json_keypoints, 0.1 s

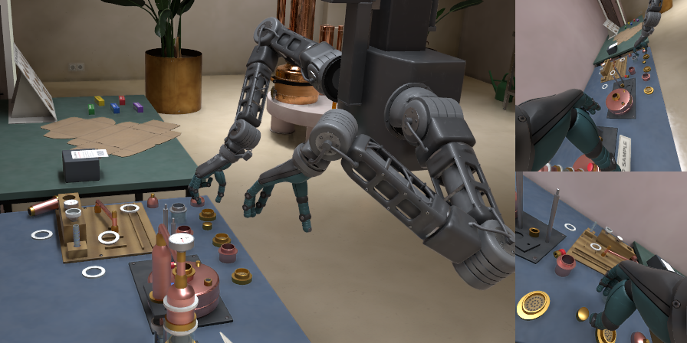R 344 -373 91, 0 0 -100, 98 -17 0, 42, tips 15 19 124, 24 75 126, 6 76 125, -10 40 66. L 390 299 333, 0 0 -100, -58 82 0, 96, tips 15 12 123, 21 -106 124, 4 -106 125, -13 -107 122. Base. Camera 839 1360 851, -33 -88 -35, -94 33 5
{"right": {"points": [344.5, -372.9, 210.7, 313.6, -367.5, 90.8, 374.2, -378.2, 90.5], "thumb": [15.2, 18.8, 124.1], "index": [23.6, 75.2, 125.7], "middle": [6.0, 75.6, 124.9], "ring": [-10.1, 39.9, 66.0]}, "left": {"points": [389.8, 300.1, 452.7, 356.4, 346.9, 332.5, 423.3, 252.1, 333.0], "thumb": [15.1, 12.0, 123.1], "index": [21.1, -105.7, 124.2], "middle": [4.0, -106.2, 125.3], "ring": [-12.5, -106.9, 121.5]}, "base": [0.0, 0.0, 0.000]}

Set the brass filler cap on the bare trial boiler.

{"right": {"points": [344.5, -372.9, 203.7, 313.5, -366.9, 83.8, 374.3, -378.7, 83.5], "thumb": [15.3, 18.5, 124.2], "index": [23.6, 74.8, 125.2], "middle": [6.0, 75.8, 125.0], "ring": [-10.1, 40.0, 66.0]}, "left": {"points": [389.7, 300.1, 452.4, 356.3, 346.8, 332.1, 423.2, 252.1, 332.7]}}
